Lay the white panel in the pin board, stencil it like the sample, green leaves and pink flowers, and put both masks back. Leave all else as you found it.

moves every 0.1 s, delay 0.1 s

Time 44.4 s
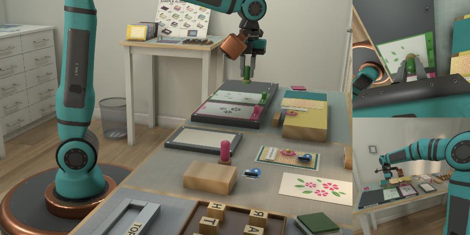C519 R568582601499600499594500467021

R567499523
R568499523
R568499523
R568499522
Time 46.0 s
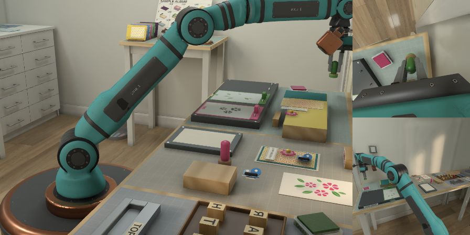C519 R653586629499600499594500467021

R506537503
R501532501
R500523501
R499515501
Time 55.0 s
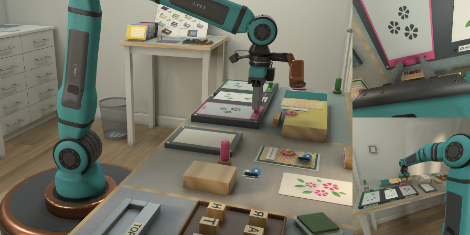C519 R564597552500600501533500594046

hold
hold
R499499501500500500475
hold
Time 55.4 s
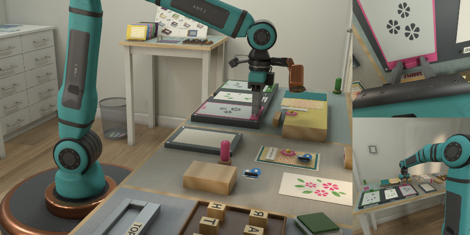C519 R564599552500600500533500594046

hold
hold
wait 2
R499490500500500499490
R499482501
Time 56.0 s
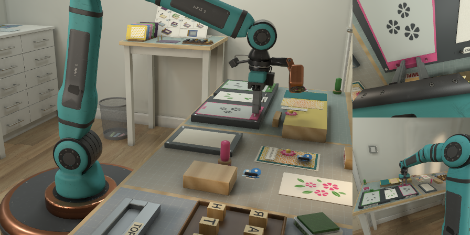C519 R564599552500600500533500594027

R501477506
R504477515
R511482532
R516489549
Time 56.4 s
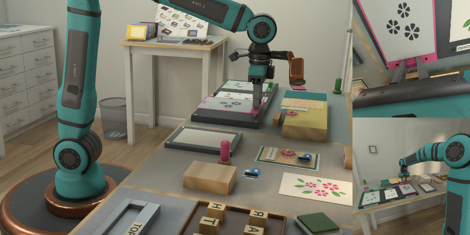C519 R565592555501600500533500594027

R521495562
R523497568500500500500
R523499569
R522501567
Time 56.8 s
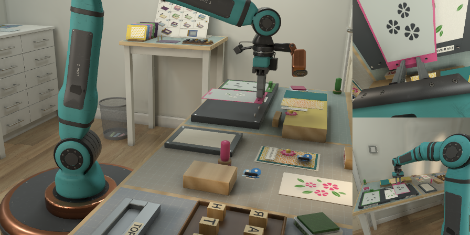C519 R571591571500600500533500594027

R517507553
R511513538
R506517521
R502517510
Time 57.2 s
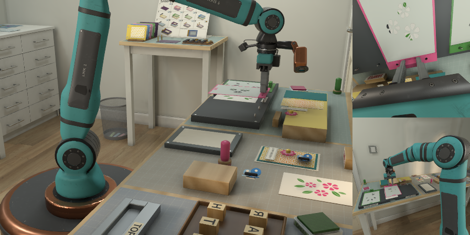C519 R577593589500600500533500594027

R500514504
R499511501
R499507500
hold
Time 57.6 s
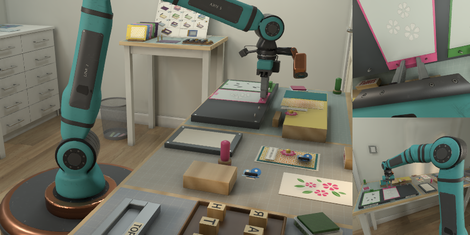C519 R577598591500600500533500594027

hold
hold
R499501501500500500519
hold
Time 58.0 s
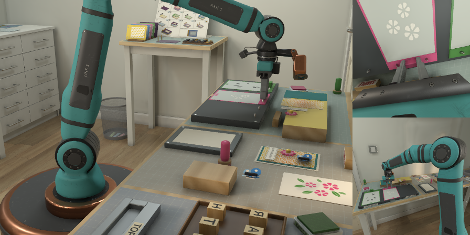C519 R577599591500600500533500594027

hold
hold
R499493500
R499486500
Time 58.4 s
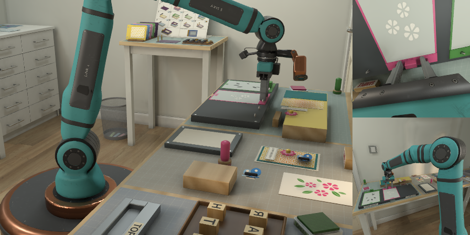C519 R577599591500600500533500594046

R498476497
R495467492
R490464479
R484468462
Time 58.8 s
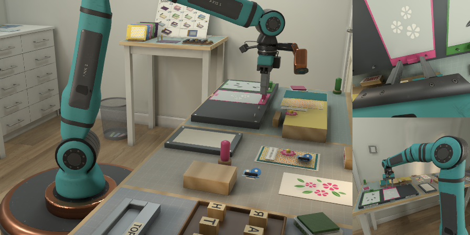C519 R577591589500600500533500594046

R478477447
R474486438
R472492434
R472496432
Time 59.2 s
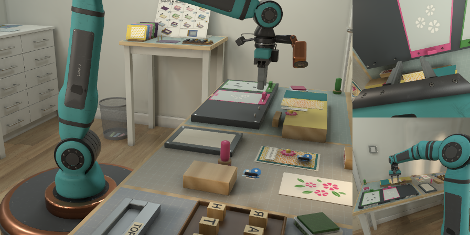C519 R571585573500600501533499594046

R471498431
R471499431
R471499431
R471499431
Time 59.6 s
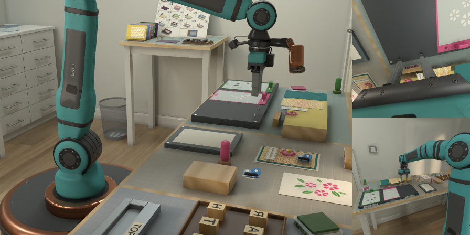C519 R561585548500600501533499594046

R471499431
R471499431
R472499431
R472499431
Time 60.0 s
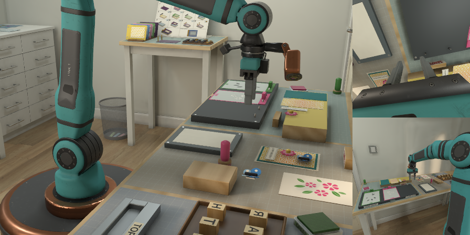C519 R552585526500600501533499594046

R472499431
R471499431
R471499431
R471499431
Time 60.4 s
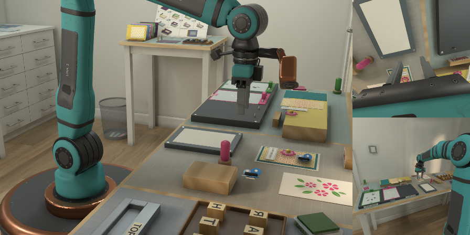C519 R544585504500600501533499594046

R471499431
R471500430
R474502435
R477504444
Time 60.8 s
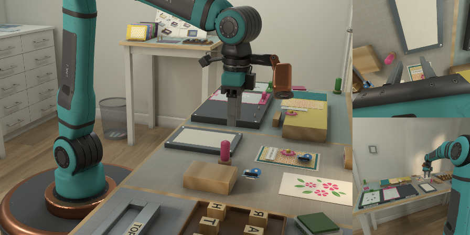C519 R535585482500600501533499594046

R483506458
R488507473
R493506485
hold
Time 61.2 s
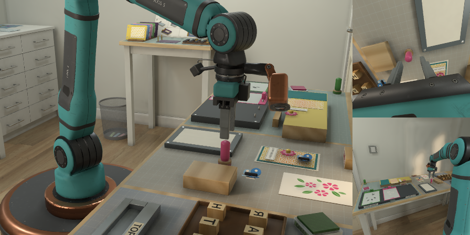C519 R531587471500600501533499594046

hold
hold
hold
R498506500
R498515499
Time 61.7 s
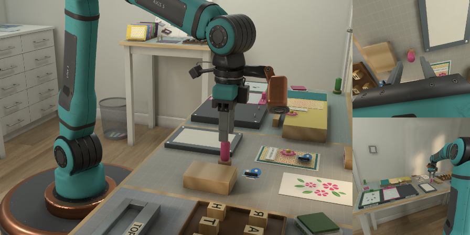C519 R531588470500600500533500594046

R498526498
R498531499
R498528500
R498520501
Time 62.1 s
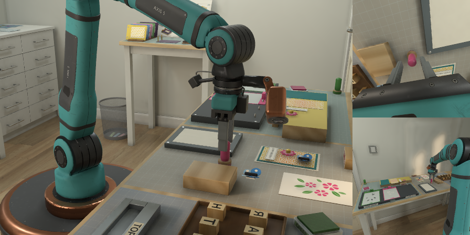C519 R530596470500600500533500594046

R499510501
hold
hold
R499499500500501500467
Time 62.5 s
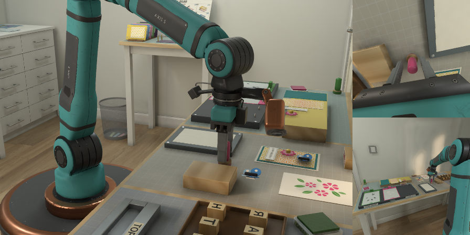C519 R530600470500600500533500594046

hold
hold
hold
hold
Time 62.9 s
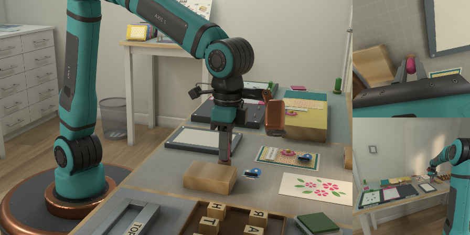C519 R530600470500600500534500594021

hold
R499491501
R499481501
R500466503
R502455506
R508455517
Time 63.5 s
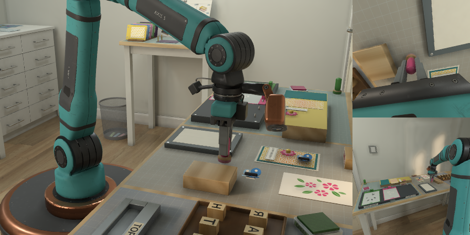C519 R530594470500600500534500594021

R515463530
R523476544
R529486555
R533493561
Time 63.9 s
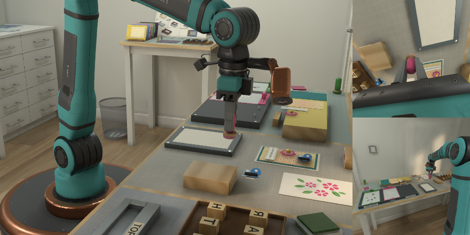C519 R536583480500600500534500594021

R534497564
R534498565
R534499566
R535499566
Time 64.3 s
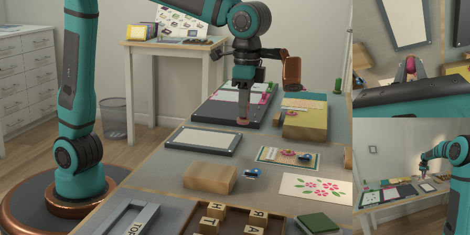C519 R545582497499600500534501594021

R535499565
R535498565
R535498565
R535498566
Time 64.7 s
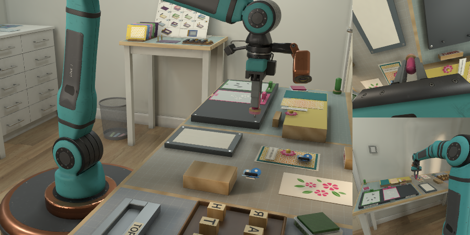C519 R558582520499600500534501594021

R534499566
R534499565
R535499565
R535499565
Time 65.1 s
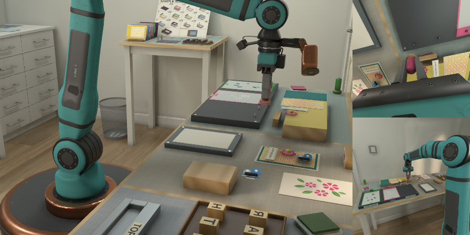C519 R569582541500600500534500594021

R535499566
R535499565
R535499565
R535498565
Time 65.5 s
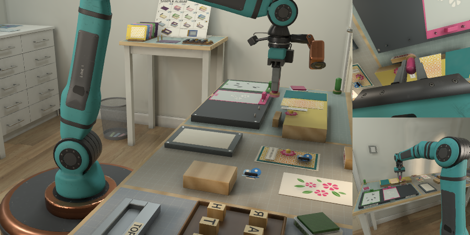C519 R581582562499600500534500594021

R535499566
R535498566
R534499565
R534499565
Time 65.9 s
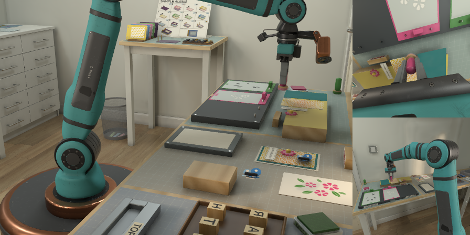C519 R592582583500600500534500594021

R534499565
R535499565
R535498565
R535499565
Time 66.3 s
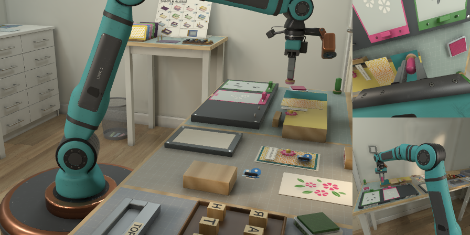C519 R602582601500600500534500594021

R534499565
R534501565
R532504562
R527512551
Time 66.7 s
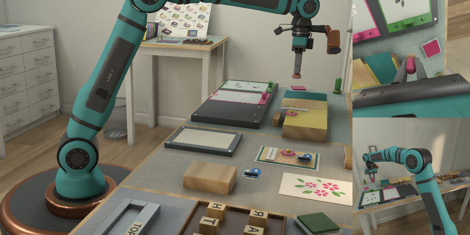C519 R614582621500600500534500594021

R520518538
R511518523
R505514512500500499500
R501509505
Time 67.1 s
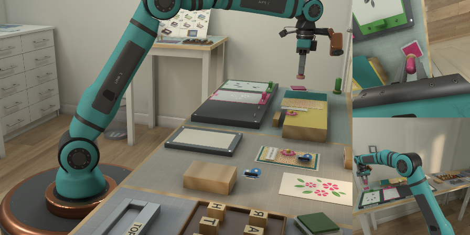C519 R622588636500600500534500594021

hold
hold
hold
hold
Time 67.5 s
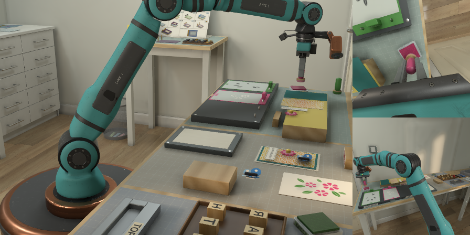C519 R622590636500600500534500594021

R497504500
R495509500
R494513499
R495514500
R496512500
